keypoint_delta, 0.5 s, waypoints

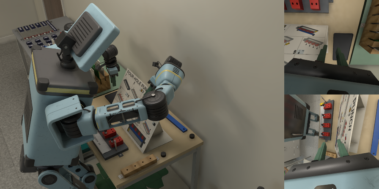R -7 986 1316, -56 83 4, 60 37 71, 36. L -218 1097 1593, 1 100 0, -32 0 95, 30. Base. Camera 1280, -2 60 80, 100 4 0

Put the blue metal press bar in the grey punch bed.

R518504569469458584486472554 L500500500 B500500500
